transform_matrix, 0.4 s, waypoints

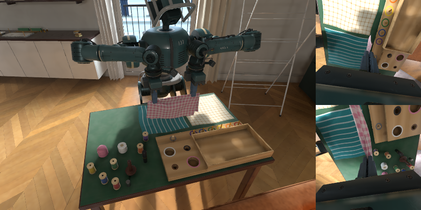R 410 -155 210, 0 0 -100, 100 0 0, 2. L 407 29 210, 0 0 -100, 100 0 0, 2. Base. Camera 1037 -274 666, -78 16 -61, 23 97 -3
right matrix: 0.002 1.000 -0.005 0.410 1.000 -0.002 -0.002 -0.155 -0.002 -0.005 -1.000 0.210; gripper: 0.002
left matrix: 0.001 1.000 0.005 0.407 1.000 -0.001 -0.002 0.029 -0.002 0.005 -1.000 0.210; gripper: 0.002
base: 0.000 0.000 0.000

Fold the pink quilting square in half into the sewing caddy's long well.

right matrix: 0.002 0.999 0.045 0.433 1.000 -0.002 0.002 -0.135 0.002 0.045 -0.999 0.207; gripper: 0.004
left matrix: 0.001 0.999 0.054 0.429 1.000 -0.001 -0.002 0.050 -0.002 0.054 -0.999 0.207; gripper: 0.003
